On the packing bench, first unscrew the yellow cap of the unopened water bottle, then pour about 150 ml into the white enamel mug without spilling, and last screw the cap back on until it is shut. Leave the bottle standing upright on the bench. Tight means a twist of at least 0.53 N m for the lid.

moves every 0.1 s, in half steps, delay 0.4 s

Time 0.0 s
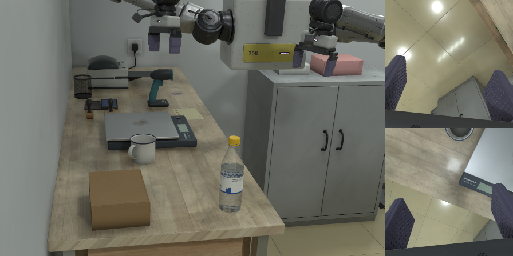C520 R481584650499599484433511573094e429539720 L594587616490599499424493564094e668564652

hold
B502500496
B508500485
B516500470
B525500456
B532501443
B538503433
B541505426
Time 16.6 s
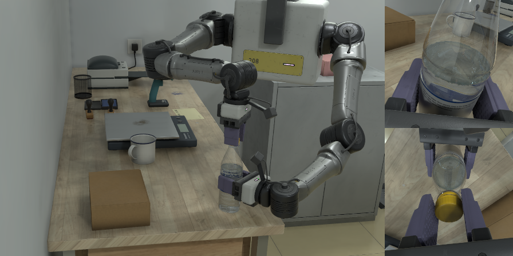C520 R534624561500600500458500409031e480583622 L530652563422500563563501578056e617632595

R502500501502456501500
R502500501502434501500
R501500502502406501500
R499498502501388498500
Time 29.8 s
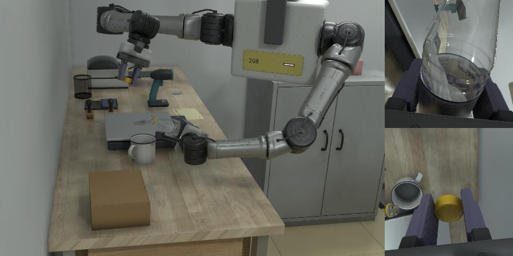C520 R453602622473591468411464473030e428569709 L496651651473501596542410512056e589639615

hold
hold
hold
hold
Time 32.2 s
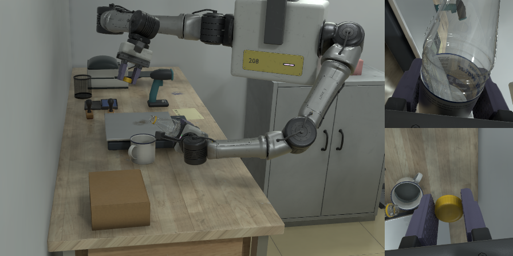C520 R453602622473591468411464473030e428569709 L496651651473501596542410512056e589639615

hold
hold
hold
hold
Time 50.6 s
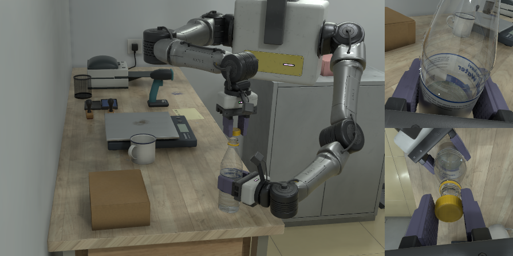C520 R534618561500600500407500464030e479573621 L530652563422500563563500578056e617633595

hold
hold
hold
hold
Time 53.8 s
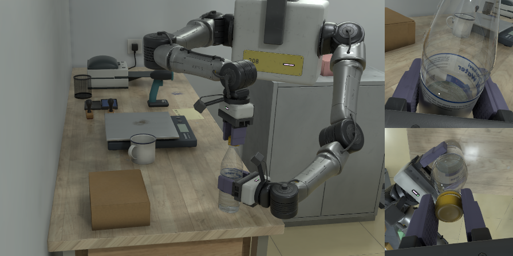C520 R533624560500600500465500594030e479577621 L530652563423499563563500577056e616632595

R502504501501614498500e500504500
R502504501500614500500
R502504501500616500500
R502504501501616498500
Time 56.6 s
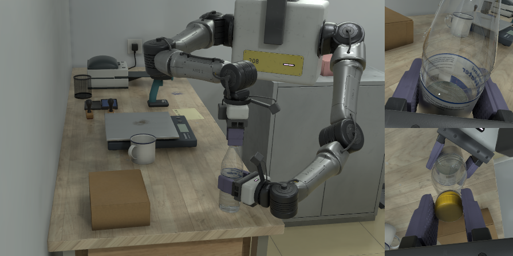C520 R534624560500600500503500400030e480581622 L530652563423500564564500577056e616632595

hold
hold
hold
hold
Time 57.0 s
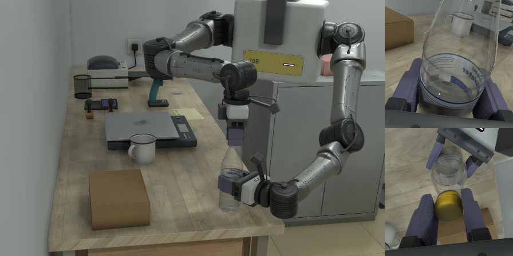C520 R534624560500600500502500400030e480581622 L530652563423500564564500577056e616632595

hold
hold
hold
hold
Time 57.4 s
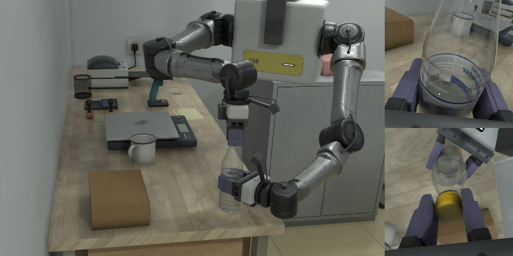C520 R534624561500600500502500400030e480581622 L530652563423500564564500577056e616632595

hold
hold
hold
hold
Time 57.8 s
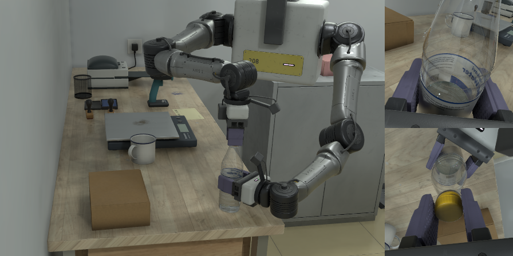C520 R534624561500600500502500400030e480581622 L530652563423500564564500577056e616632595

hold
hold
hold
hold
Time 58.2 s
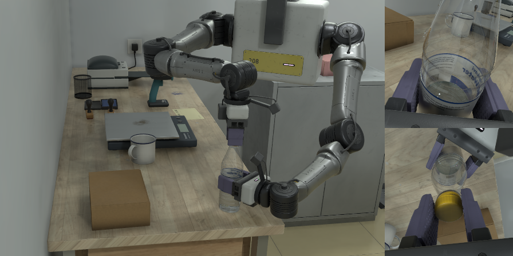C520 R534624561500600500502500400030e480581622 L530652563423500564564500577056e616632595

hold
hold
hold
hold
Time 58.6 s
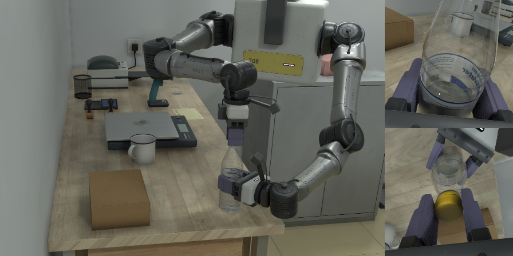C520 R534624561500600500502500400030e480581622 L530652563423500564564500577056e616632595

R498502499499508502536 L499502498500498500538
hold
hold
R498502499500506500500
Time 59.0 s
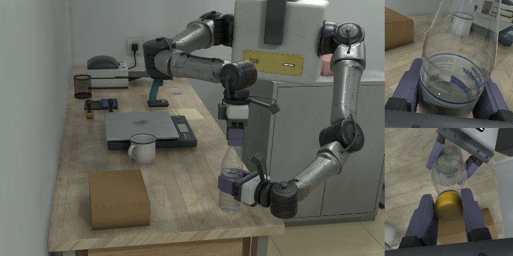C520 R534624561500600500502500400030e480581622 L530652563423500564564500577056e616632595

hold
hold
hold
hold
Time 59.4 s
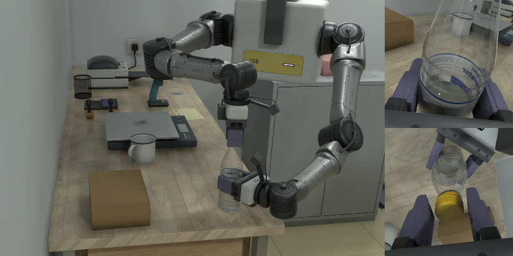C520 R534625560500600500500500400046e480581622 L530652563423500564564500577060e616632595

hold
hold
R500498500500500500528 L501500498
R500492500 L508500494
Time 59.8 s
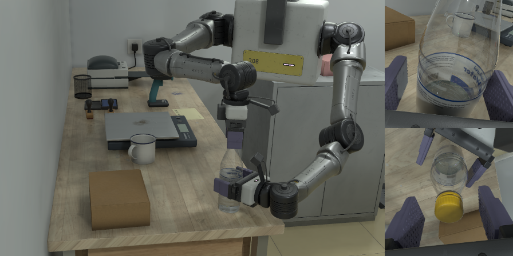C520 R533625560500600500499500400066e480582622 L530652563423500563563500577094e616632595

R500482500498500499500 L519498484
R502466501494500500500 L537496470
R501450502488500499500 L553492456
R500436506480500499500 L563482448
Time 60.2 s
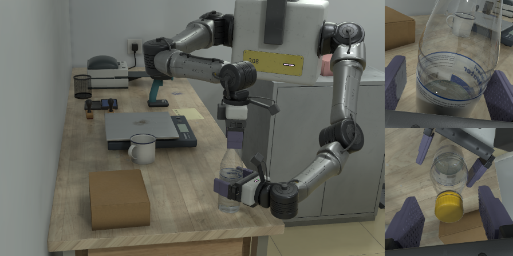C520 R533624560500600500499500400067e480581622 L530652563423500563563500577094e616632595

R499432512474500497500e464466518 L566472445
R497440518470500496500e459470522 L557462455
R498454522468500496500 L544458464
R498470522472500497500 L526462480
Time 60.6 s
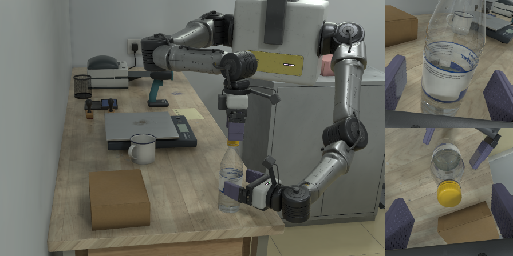C520 R534616561500600494499494400094e478579622 L539651556422500563563500578094e618630593

R497480518476500498500 L516474488
R499488512484500500500 L505486497
R500494508490500499500
L500500500
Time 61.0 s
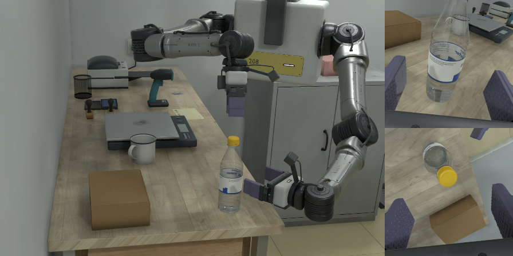C520 R533605565502596473498473404094e470573627 L549643547422500563563500578094e623625588

hold
R500500500
hold
hold
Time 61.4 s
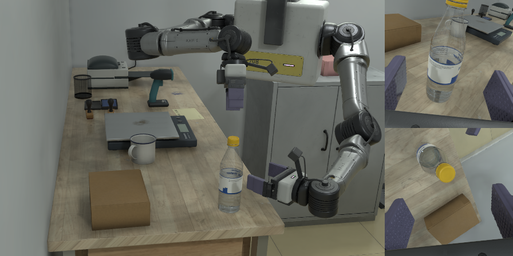C520 R533603567503593462498463407094e465573630 L550641547423500563563500577094e625624587

hold
hold
hold
hold
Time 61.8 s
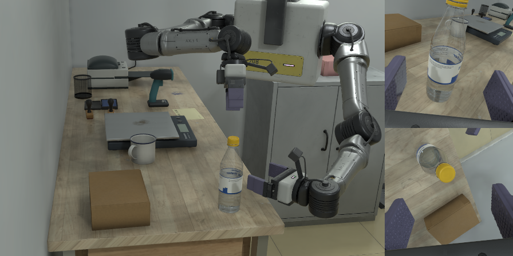C520 R533603567503593463498463407094e465573630 L550641546423500563563500577094e625624587

hold
hold
hold
hold
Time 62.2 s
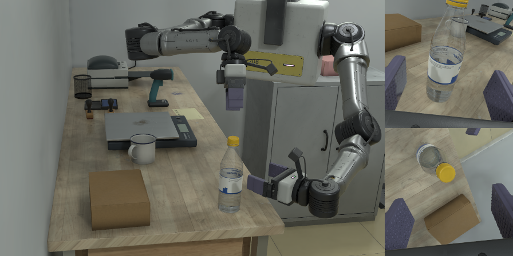C520 R533603567503593463498463407094e465573630 L550641546423500563563500577094e625624587

hold
hold
hold
hold
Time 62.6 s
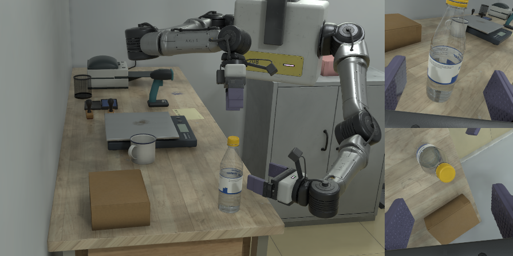C520 R533603567503593463498463407094e465573630 L550641546423500563563500577094e625624587

hold
hold
hold
hold
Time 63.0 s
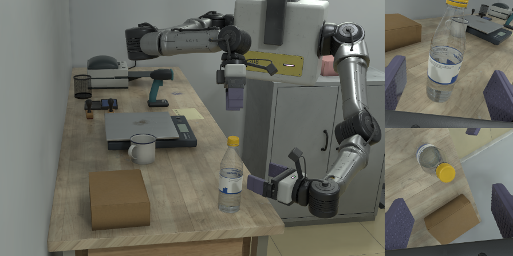C520 R533603567503593463498463407094e465573630 L550641546423500563563500577094e625624587

hold
hold
hold
hold
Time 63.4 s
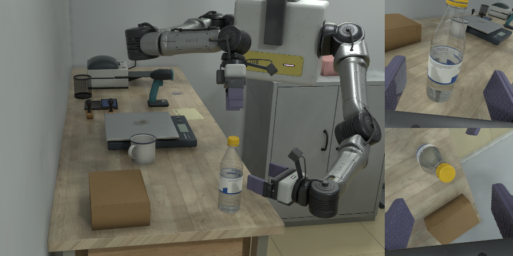C520 R533603567503593463498463407094e465573630 L550641546423500563563500577094e625624587

hold
hold
hold
hold
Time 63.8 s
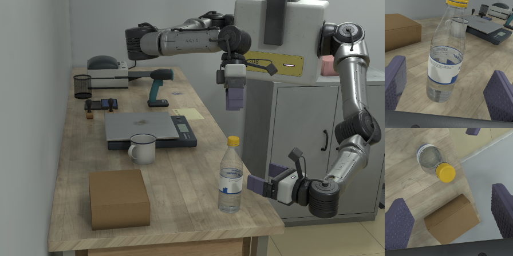C520 R533603567503593463498463407094e465573630 L550641546423500563563500577094e625624587

hold
hold
hold
hold
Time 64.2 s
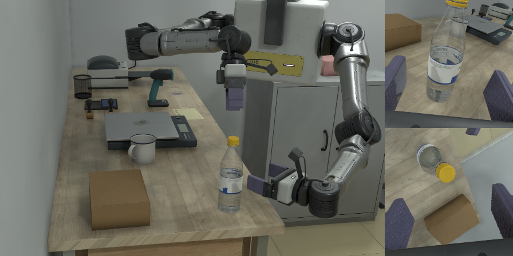C520 R533603567503593463498463407094e465573630 L550641546423500563563500577094e625624587

hold
hold
hold
hold
